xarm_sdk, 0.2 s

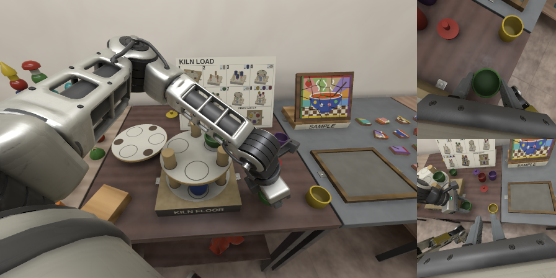R 400 -166 275, 41 50 -77, 77 -64 -1, 19. L 395 25 65, 29 -25 -92, -64 -76 1, 57. Base. Head 32 43. Camera 111 44 474, 63 39 -68, 53 -85 0
right.set_servo_cartesian([399.5, -166.3, 275.4, -179.5, -40.0, 50.1])
right.set_gripper_position(149)
left.set_servo_cartesian([394.5, 25.0, 64.6, 179.6, -22.8, -40.0])
left.set_gripper_position(441)
base.move(0.0, 0.0, 0.0)
head.move(31.8, 42.5)

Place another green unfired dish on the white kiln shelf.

right.set_servo_cartesian([399.1, -166.1, 275.1, -179.5, -40.0, 50.1])
left.set_servo_cartesian([391.9, 44.6, 110.4, 179.7, -22.5, -38.9])
left.set_gripper_position(403)
head.move(31.9, 42.4)
